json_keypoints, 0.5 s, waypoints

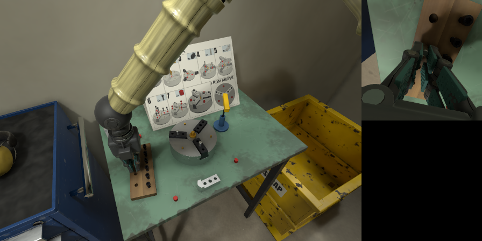R 673 31 49, 1 1 -100, -32 -95 -1, 9. Camera 297 52 582, 61 -34 -71, -52 -85 -4
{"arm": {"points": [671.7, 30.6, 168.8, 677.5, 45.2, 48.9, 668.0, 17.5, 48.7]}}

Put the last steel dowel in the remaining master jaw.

{"arm": {"points": [671.8, 29.6, 186.1, 676.1, 39.8, 66.2, 669.6, 20.9, 66.0]}}
